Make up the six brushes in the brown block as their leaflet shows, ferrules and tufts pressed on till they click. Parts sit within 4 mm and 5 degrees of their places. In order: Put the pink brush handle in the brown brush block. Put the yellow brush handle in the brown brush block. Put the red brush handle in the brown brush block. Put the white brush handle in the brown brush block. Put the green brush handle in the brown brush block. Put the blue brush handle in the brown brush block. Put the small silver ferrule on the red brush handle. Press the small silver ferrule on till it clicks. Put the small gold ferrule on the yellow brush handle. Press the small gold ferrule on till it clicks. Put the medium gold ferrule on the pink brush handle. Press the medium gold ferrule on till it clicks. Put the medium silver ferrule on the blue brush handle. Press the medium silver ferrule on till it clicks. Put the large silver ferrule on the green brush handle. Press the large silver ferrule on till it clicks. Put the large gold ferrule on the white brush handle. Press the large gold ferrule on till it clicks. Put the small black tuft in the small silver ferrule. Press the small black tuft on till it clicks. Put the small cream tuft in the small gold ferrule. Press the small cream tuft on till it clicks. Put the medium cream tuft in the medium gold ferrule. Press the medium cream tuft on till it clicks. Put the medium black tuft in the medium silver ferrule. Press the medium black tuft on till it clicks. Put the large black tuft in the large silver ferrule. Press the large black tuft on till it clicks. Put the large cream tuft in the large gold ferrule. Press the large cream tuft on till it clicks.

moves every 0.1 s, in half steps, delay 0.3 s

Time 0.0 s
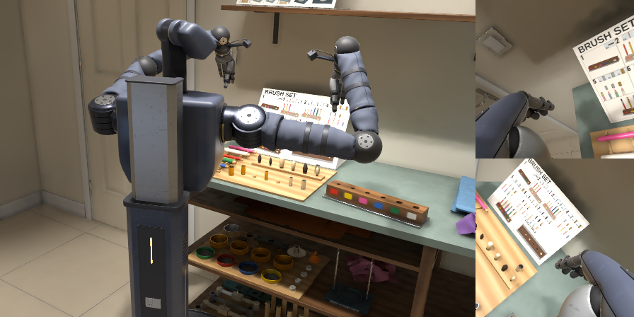C519 R585580624500600500519500598096t515488623i521606624m504606625r487607622l472604602e593592551 L495580716500600500481500402096t515512623i521394624m504394625r487393622l472396602e417563673

hold
Lm500502500
Li498500500m500519499r500511501l500502501
Li496500500m500544485r500542494l502524507
Li495500500m501554462r502563467l506554496
Lm502540457r503549448l507560468
Li498500500m502516470l505537455
Lm501504488r501503481l501510466
Lm500501494l500500486
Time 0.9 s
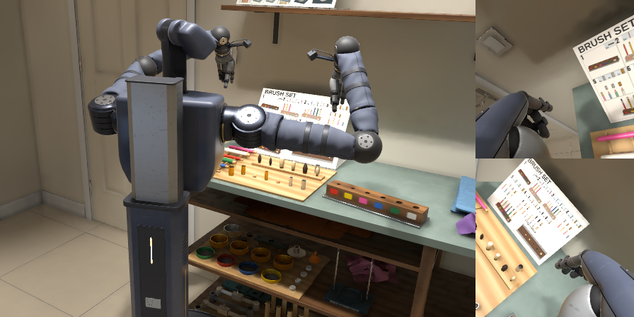C519 R585580624500600500519500598096t515488623i521606624m504606625r487607622l472604602e593592551 L495580716500600500482500402076t515512623i517395624m505448598r489451601l476439605e417563673

Lm500500496r500500495l500499494
R500498500 Lm500500497
R500496500
R500492500e500492500 Le498498502
R498488500e500490498
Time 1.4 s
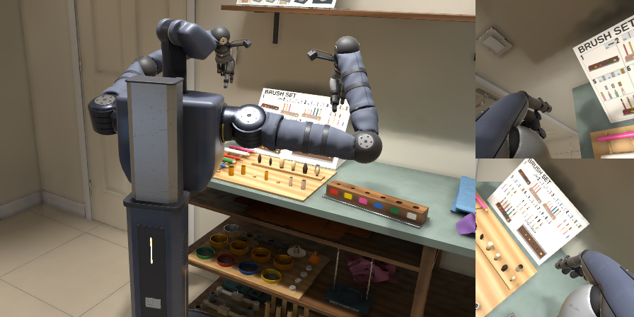C519 R585580624500600500519500598096t515488623i521606624m504606625r487607622l472604602e593592551 L495580716500600500481500402072t515512623i515394624m506456575r490460568l479461561e417563673

R498486500e500486498 Le494494504
R500484500e500484498 L498502500e494492504
R500480500e500480498 Le494490504
R500476498e500476500 Le494490504
R500472500e500472500 Le494490506
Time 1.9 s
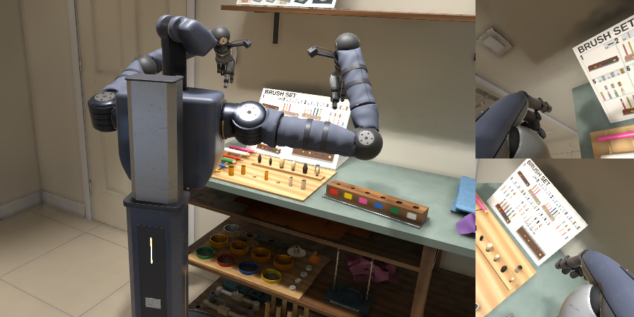C519 R585577624500600500519500598096t515488623i521606624m504606625r487607622l472604602e593590551 L495580716500600500481500402072t515512623i515394624m506457575r490460566l479461560e417562674

R498470500e500470500 Le494488506
R498468500e500468498 Le492486506
R500466500e500466498 Le492484504
R500464500e500464500 Le492484504
R500462500e500462502 Le494486506
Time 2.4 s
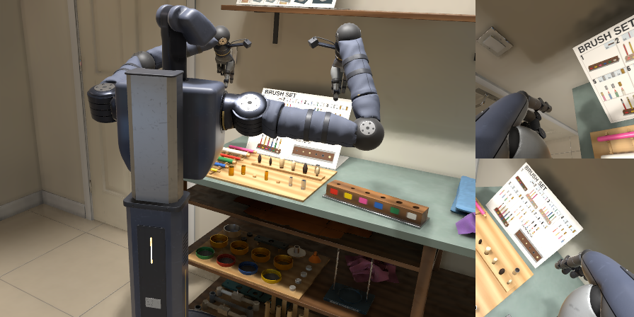C519 R585569624500600500519500598096t515488623i521606624m504606625r487607622l472604602e593583551 L495580716500600500481500402072t515512623i515394624m506457575r490460566l479461560e415559675

R500458500e500458500 Le492482506
R498458500e500456498 Le492480504
R498456498e502460502 Le494482504
R500454500e502460506 Le494484504
R500454500e500456504 Le494482504
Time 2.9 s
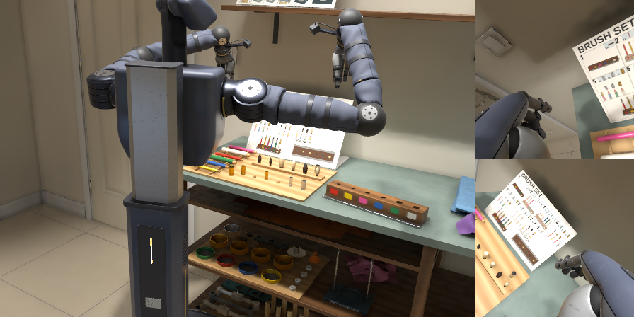C519 R585559624500600500519500598096t515488623i521606624m504606625r487607622l472604602e593573551 L495580716500600500481500402072t515512623i515394624m506457575r490460566l479461560e413554677

R500456500e500454500 L500502500e492478504
R500454500e500454500 Le494478502
R498454500e500456502 Le496482502
R498454500e500456502 Le496482502
R500454500e500456500 Le496478502
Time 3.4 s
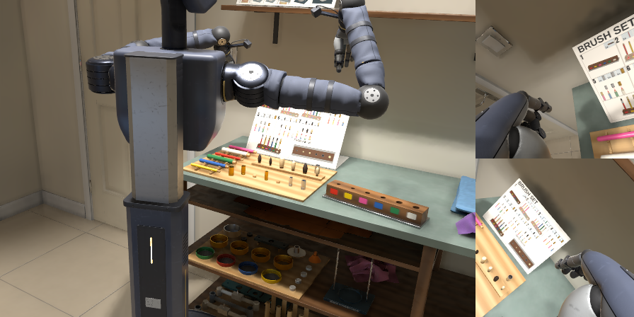C519 R585546624500600500519500598096t515488623i521606624m504606625r487607622l472604602e593561551 L495580716500600500481500402072t515512623i515394624m506457575r490460566l479461560e412549678

R500456500e500456498 Le496478500
R500458498e500458500 Le496480500
R500462498e500462500 Le498484500
R500464500e500464500 L500498500e498484500
R498466500e500466500 Le498482500
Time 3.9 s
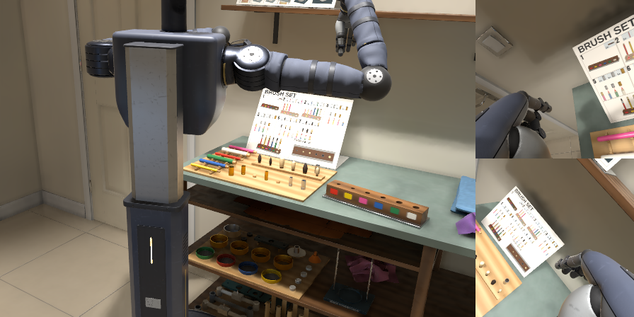C519 R585534624500600500519500598096t515488623i521606624m504606625r487607622l472604602e593549552 L495580716500600500482500402072t515512623i515394624m506457575r490460566l479461560e410543678

R498468500e500468500 Le498484500
R500470500e500470502 Le498486498
R500470500e498468496 Le498482498
R500470500e496464490 Le498478498
R500474500e498468494 Le498482498
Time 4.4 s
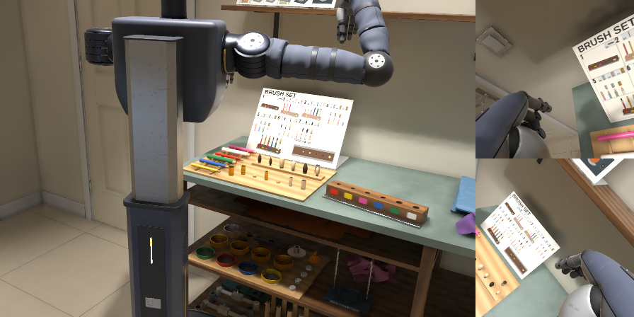C519 R585525624500600500519500598096t515488623i521606624m504606625r487607622l472604602e593539552 L495580716500600500481500402072t515512623i515394624m506457575r490460566l479461560e410539678

R498476500e500476498 Le498488498
R500478500e500478498 L500498500
R500480500e500480498
R500486500
R500488500e500492504 Le498494500
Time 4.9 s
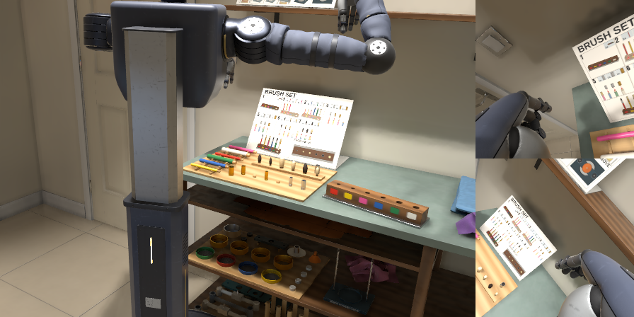C519 R585518624500600500519500598096t515488623i521606624m504606625r487607622l472604602e592531551 L495580716500600500481500402072t515512623i515394624m506457575r490460566l479461560e410534678

R500490500e500492500
Re500496500 L498498500
hold
hold
hold
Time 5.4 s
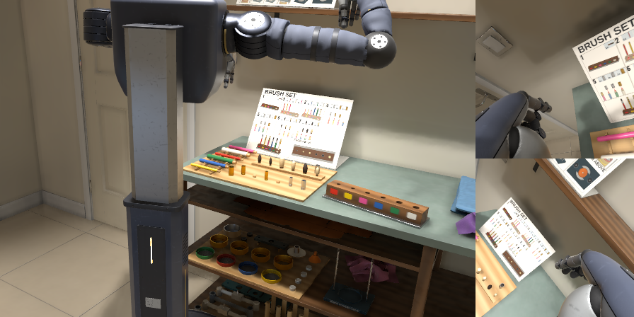C519 R585514624500600500519500598096t515488623i521606624m504606625r487607622l472604602e593527551 L495580716500600500481500402072t515512623i515394624m506457575r490460566l479461560e410532677

L500498500
hold
Le500526496
Le504558490
L500500498e509574484
Le515572479
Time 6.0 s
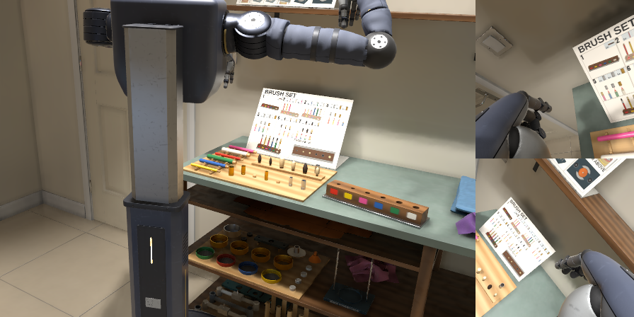C519 R585514624500600500519500598096t515488623i521606624m504606625r487607622l472604602e593527551 L495580716500600500481500402072t515512623i515394624m506457575r490460566l479461560e410532678

Le521570475
Le525570471
Le529566467
Le535562465
Le539558461
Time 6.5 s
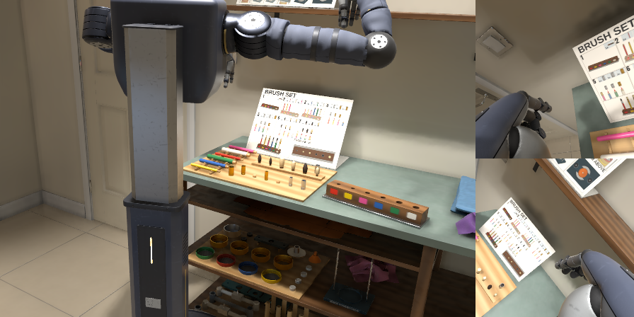C519 R585514624500600500519500598096t515488623i521606624m504606625r487607622l472604602e593527551 L495580715500600500481500402072t515512623i515394624m506457575r490460566l479461560e413550673

Le543552459
Le545546456
Le541536461
hold
hold
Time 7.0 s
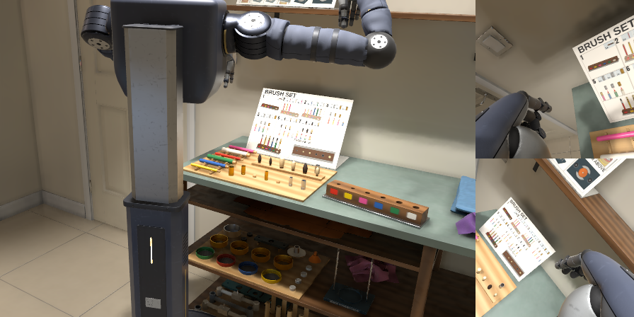C519 R585514624500600500519500598096t515488623i521606624m504606625r487607622l472604602e593527551 L495580716500600500482500402072t515512623i515394624m506457575r490460566l479461560e422566663

R498500500
hold
hold
L500500502
L498500502 B499500499
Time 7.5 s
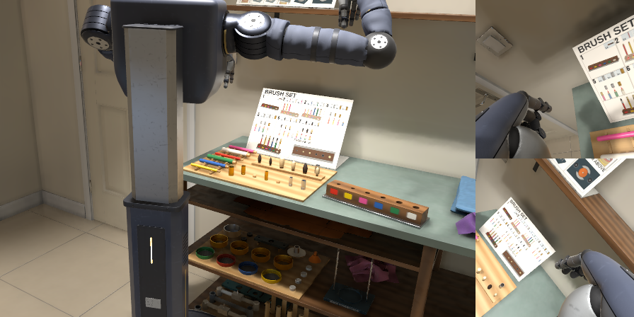C519 R585514624500600500519500598096t515488623i521606624m504606625r487607622l472604602e593527551 L495580715500600500482500402072t515512623i515394624m506457575r490460566l479461560e428571658

R500500498 L496500504 B498500497
R500498494 L496500504 B498500496
R502498492500502500500 L496498506500498500500 B497500495
R502500494 L494498508 B496500493
R502500494 L492500512500498500500 B496500492
R502500492 L490500514 B495500491
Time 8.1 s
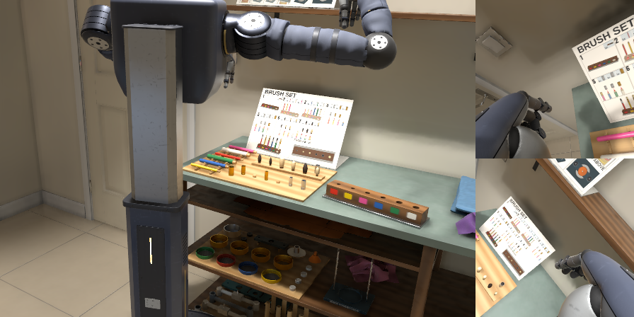C519 R586514622500600500519500598096t515488623i521606624m504606625r487607622l472604602e592528549 L495580716500600500481500402072t515512623i515394624m506457575r490460566l479461560e428571658

R502500494500502500500 L487500516500498500500 B494500490
L483498517500496500500 B494500489
R500498494 L481498519500496500500 B493500488
L481500521500496500500 B492500487
R502500496 L479500523500494500500 B492500486
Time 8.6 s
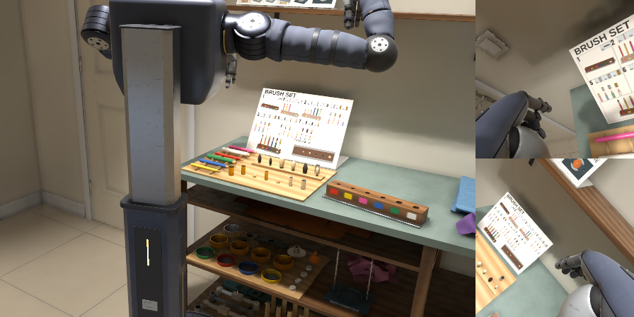C519 R587515614500600500524500597096t515488623i521606624m504606625r487607622l472604602e591528542 L497580715500600500480500402072t515512623i515394624m506457575r490460566l479461560e429570657

R502500494500502500500 L477498525500494500500 B491500485
R502500494 L475500527500494500500 B490500484
R500498494 L475500527502494500500 B490500483
R500498494 L473500529502494500500 B490500482
R500500496 L469500533500494500500 B489500481
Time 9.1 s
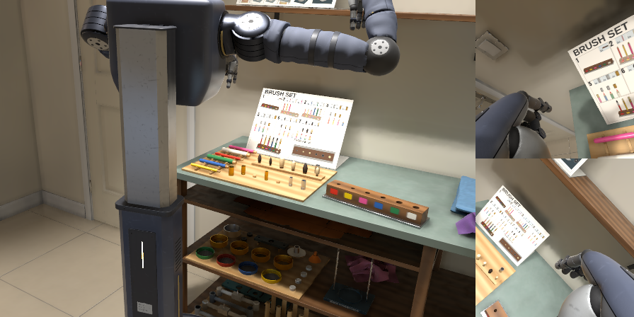C519 R589515602500600500529500596096t515488623i521606624m504606625r487607622l472604602e588529530 L498580715500600500480500402072t515512623i515394624m506457575r490460566l479461560e430569656

R500500496500502500500 L467500533500492500500 B488500480
R500500496 L467498533500492500500 B488500479
R500500496 L465498535500492500500 B488500479
R500500496 L463498537500492500500 B487500478
L463500539500492500500 B487500478
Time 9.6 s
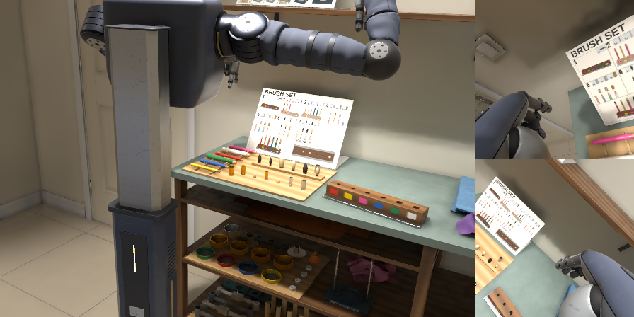C519 R590514584500600500538500593096t515488623i521606624m504606625r487607622l472604602e583529512 L500580715500600500479500402072t515512623i515394624m506457575r490460566l479461560e432567654

R500500496 L461500539500492500500 B487500477
L459500539500492500500 B486500476
R500498496 L459500541502490500500 B486500476
R498498496500502500500 L457498541502490500500 B486500476
L457500541500490500500 B485500475
